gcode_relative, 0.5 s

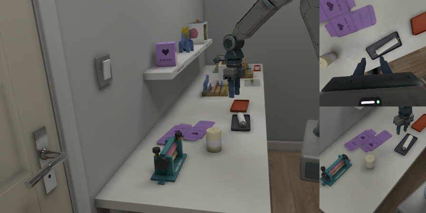R 464 -123 162, 0 0 -100, -21 -98 0, 41. Base. Camera 121 1201 543, 46 -84 -30, -89 -45 -8

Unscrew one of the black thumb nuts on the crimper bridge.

G91 G1 X41.4 Y109.6 Z0.6 A0.1 B-0.2 C-36.4 S41.0
M100 (base) 0.3 0.0 0.0
